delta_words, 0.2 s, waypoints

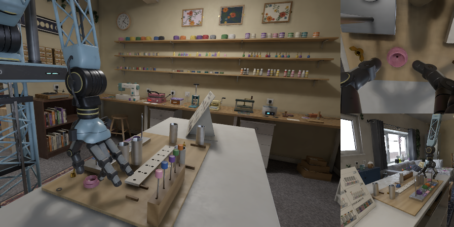R -236 309 527, 0 100 0, 93 0 -36, 60, tips 0 -43 176, 30 124 157, 0 40 178, -30 124 157. Base. Camera 369, 1 21 98, 100 -5 0

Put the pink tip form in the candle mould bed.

R right 0 tipaway 0 close 1t500500500i500500500m500500500r500500501 B500500500
